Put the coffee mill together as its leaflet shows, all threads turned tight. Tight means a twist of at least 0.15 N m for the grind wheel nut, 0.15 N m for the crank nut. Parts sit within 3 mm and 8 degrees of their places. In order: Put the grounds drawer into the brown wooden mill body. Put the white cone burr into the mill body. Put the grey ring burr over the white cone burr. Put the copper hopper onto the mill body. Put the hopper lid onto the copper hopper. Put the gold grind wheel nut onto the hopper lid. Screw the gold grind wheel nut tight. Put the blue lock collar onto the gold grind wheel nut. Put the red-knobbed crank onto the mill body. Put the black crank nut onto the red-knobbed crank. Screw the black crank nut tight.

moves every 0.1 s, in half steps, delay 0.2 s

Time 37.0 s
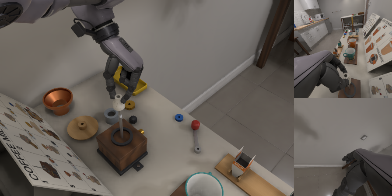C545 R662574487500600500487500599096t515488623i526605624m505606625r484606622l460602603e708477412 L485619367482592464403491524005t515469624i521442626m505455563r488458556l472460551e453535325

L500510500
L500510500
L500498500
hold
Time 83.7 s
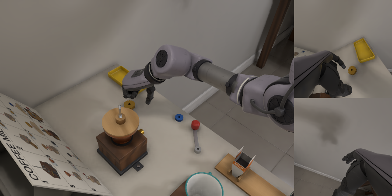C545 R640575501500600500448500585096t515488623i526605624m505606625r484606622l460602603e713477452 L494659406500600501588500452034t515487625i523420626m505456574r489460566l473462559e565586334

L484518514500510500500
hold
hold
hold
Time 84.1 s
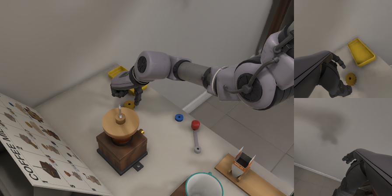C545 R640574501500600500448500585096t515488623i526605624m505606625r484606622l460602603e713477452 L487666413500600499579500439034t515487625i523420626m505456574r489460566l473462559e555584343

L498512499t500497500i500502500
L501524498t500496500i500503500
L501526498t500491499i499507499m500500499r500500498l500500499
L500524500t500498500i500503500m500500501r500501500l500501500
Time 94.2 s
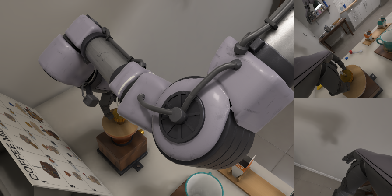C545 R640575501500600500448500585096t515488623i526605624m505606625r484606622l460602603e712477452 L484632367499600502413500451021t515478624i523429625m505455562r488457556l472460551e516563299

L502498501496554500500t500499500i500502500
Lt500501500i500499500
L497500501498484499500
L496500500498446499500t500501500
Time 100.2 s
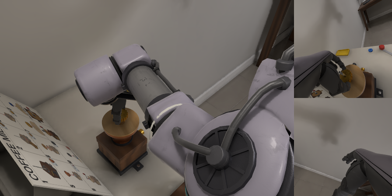C545 R640575501500600500448500585096t515488623i526605624m505606625r484606622l460602603e713477452 L484633366499600499488499401020t515478624i523430626m505455562r488457556l472460550e523555279

L503500504501602498500t501487497
L504500502498602499500
L504498502498598499500
L504498502498590499500
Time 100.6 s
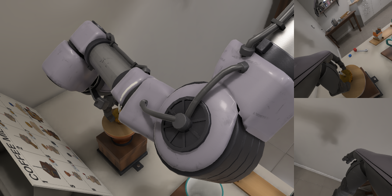C545 R640575501500600500448500585096t515488623i526605624m505606625r484606622l460602603e712477452 L484633367499600501424500435021t515478624i523430626m505455562r488457556l472460550e516561294

L504498502498578499500t501491499i499509498
L502498501498556499500t501497500i500503500
L501500503497528501500t500499500i500499500
L499500502497490501500t500500499i500499500
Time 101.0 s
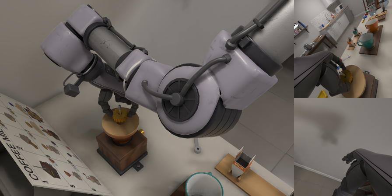C545 R640574501500600500448500585096t515488623i526605624m505606625r484606622l460602603e712477452 L485633367500600501400500492022t514479624i523430626m505455562r488457556l472460550e518569314

L499500502498454499500t499500500i500499500
L496500498500424500500t500501500i500499500
L496500498500408500500t500503500i500497500
L497498496502398501500t501504500i501495500m500501504r500501503l500501503
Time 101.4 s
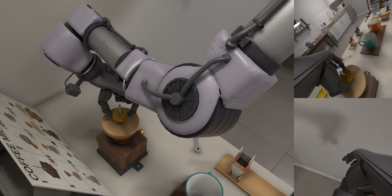C545 R640574501500600500448500585096t515488623i526605624m505606625r484606622l460602603e713477452 L485633367500600500403500476024t514480624i523428626m505455562r488457556l472460550e518569314

L496498498502396501500m500502507r500501505l501502505
L499500497503400499500m500502507r500501505l501502506
L499502497504400500500m500500506r500501505l500501505
L500502496504402502500m500499505r500501504l500500504
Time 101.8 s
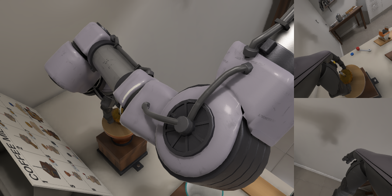C545 R640575501500600500448500585096t515488623i526605624m505606625r484606622l460602603e713477452 L484633366499600498446498416029t515484624i523423626m505457568r488458560l473462554e517560292

L501498498504404502500r500502504
L502498501504408502500l500500501
L503500499502408501500
L504500497501406503500
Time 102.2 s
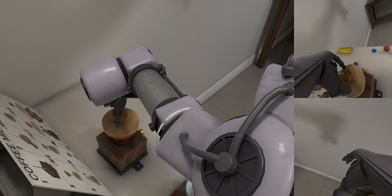C545 R640574501500600500448500585096t515488623i526605624m505606625r484606622l460602603e713477452 L484633366500600499516499401030t515484624i523423626m505456574r489460565l473462559e524556278

L502500496501402503500
L504500497501396503500
L503500499498400504500
L503500499498398504500
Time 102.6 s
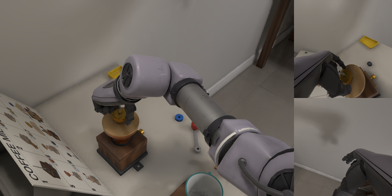C545 R640575501500600500448500585096t515488623i526605624m505606625r484606622l460602603e713477452 L484633365501600500577499436030t515484624i523423626m505456574r489460566l473462559e543568280

L503500499499398502500
L504500502499400502500
L504498502497396501500
L504498502497396501500
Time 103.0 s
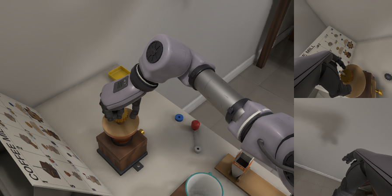C545 R640575501500600500448500585096t515488623i526605624m505606625r484606622l460602603e713477452 L485633365501600501600499507030t515484624i523423626m505456574r489460566l473462559e559581298

L503500504497396501500i500501500
L503500504498408499500t500496500i500505500
L503498504498420499500t500495500i500506500
L502498501496438498500i500506500
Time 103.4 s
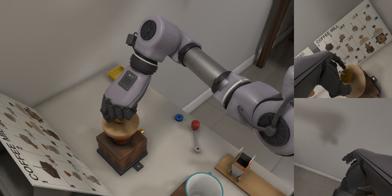C545 R640574501500600500448500585096t515488623i526605624m505606625r484606622l460602603e713477452 L486633365500600501567499574030t515484624i523423626m505456574r489460566l473462559e558586320

L502500501498456499500t500496500i500501499
L500500500498476499500t500497500
Lt500496500
Lt500498500i499505500
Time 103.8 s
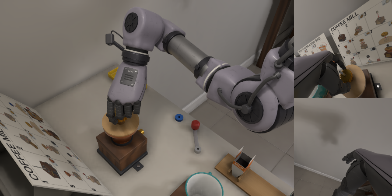C545 R640575501500600500448500585096t515488623i526605624m505606625r484606622l460602603e713477452 L486633365500600501532500595022t515479624i523428625m505456574r489460566l473462559e551585330

Lt501493499i499510499m500500498r500499498l500500498
Lt502487497i499515497m500500497r500500497
L500500500500518500500m500500497r500500497l500500497
L500500500500544500500t502485497i499515496m500500497r500500497
L499500497502570501500m500500497r500500497l500500498
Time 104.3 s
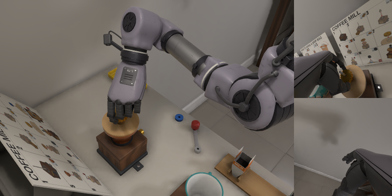C545 R640575501500600500448500585096t515488623i526605624m505606625r484606622l460602603e713477452 L486633365500600500530500595020t515478624i523430626m505456572r489460564l473462558e550584331

L497500496502590501500m500500497r500500497l500500498
L497500496500598500500m500500497r500499497l500500498
L496500498500600500500
L496500498502600501500m500500497r500499498l500499498
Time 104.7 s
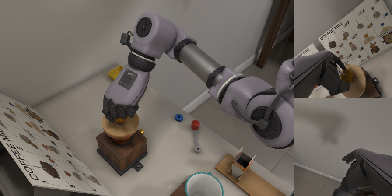C545 R640574501500600500448500585096t515488623i526605624m505606625r484606622l460602603e713477452 L485633365501600500578500563020t515477624i523430625m505456568r489460560l473462555e559585316

L496500498502602501500
L496500500503600499500m500500497r500499498l500499498
L496500500503602499500
L497500501503602499500
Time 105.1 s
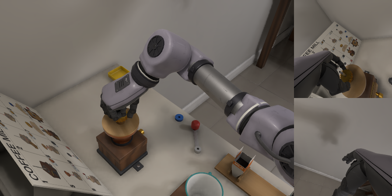C545 R640574501500600500448500585096t515488623i526605624m505606625r484606622l460602603e713477452 L485633365500600499600500503020t515478624i523430625m505456565r488459557l473461553e559582300

L496500503503602499500m500499499r500499500l500499499
L498500504503600499500
L498500504501602498500
L498500504501598498500
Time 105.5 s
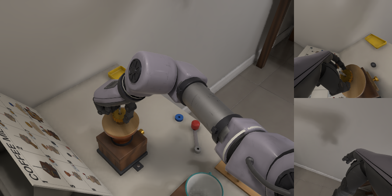C545 R640575501500600500448500585096t515488623i526605624m505606625r484606622l460602603e713477452 L484633365500600499574500433020t515478624i523430625m505456563r488458556l472461551e545570281

L499500502501592498500
L499500502501594498500
L499500502499596497500
L501498503500596496500
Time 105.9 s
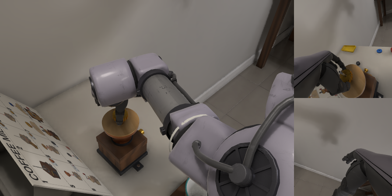C545 R640575501500600500448500585096t515488623i526605624m505606625r484606622l460602603e713477452 L483633366499600500511500401020t515478624i523430625m505455562r488457556l472460551e526557277

L501498503500602496500
L503500504499602497500
L503500504498602499500
L504498502498594499500
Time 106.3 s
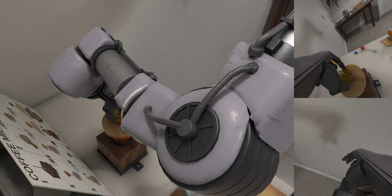C545 R640575501500600500448500585096t515488623i526605624m505606625r484606622l460602603e712477452 L484633367500600500442500419020t515477624i523429625m505455562r488457556l472460551e516559290

L502498501498586499500
L502498501498570499500t501492498i499508498
L502498501496550498500t500499500i500501500
L500498500496518498500t500501500i500499500
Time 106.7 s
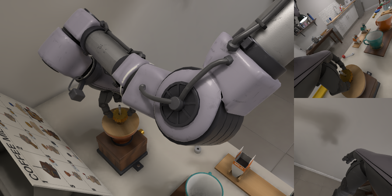C545 R640574501500600500448500585096t515488623i526605624m505606625r484606622l460602603e712477452 L484633367500600501403500477020t515477624i523429625m505455562r488457556l472460551e517568312

L499498502498478499500
L498500499499444502500t500501500i500499500
L495500497499418502500
L495500497500402500500t500504500i500496500
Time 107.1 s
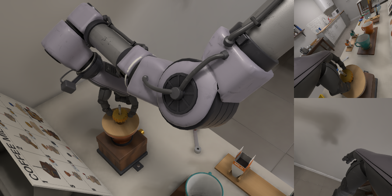C545 R640574501500600500448500585096t515488623i526605624m505606625r484606622l460602603e713477452 L485633367501600500400501490023t515479624i523427626m505455562r488457556l472460551e518570317

L497500496501398498500t500505500i500495500m500501505r500502504l500501504
L497498496503398499500m500501506r500501505l501502505
L497500496503398499500i500499500m500500506r500501505l501502506
L500500496502400501500m500500506r500501505l500501505
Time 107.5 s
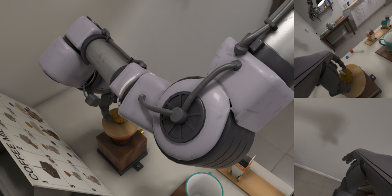C545 R640574501500600500448500585096t515488623i526605624m505606625r484606622l460602603e713477452 L484633367500600499428499430028t515482624i523424626m505456563r488458557l472460552e516562296

L502500496502404501500i500501500m500500505r500501504
L504500497504406502500m500500504r500501503
L503500499504406502500m500500502
L504500497502408501500r500500501
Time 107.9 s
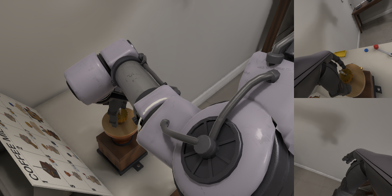C545 R640575501500600500448500585096t515488623i526605624m505606625r484606622l460602603e713477452 L483633366501600499503499400030t515484624i523423626m505456572r489459564l473462559e525557278

L501498498501406503500r500500501
L504500497501400503500
L505502498501396503500
L503500499499400502500
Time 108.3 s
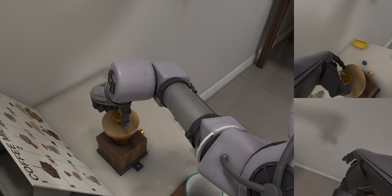C545 R640575501500600500448500585096t515488623i526605624m505606625r484606622l460602603e713477452 L483633365501600500559499420030t515484624i523423626m505456574r489460566l473462559e539565278

L503500499497398501500
L504500500497398501500
L506500501497398501500
L504500502497400501500
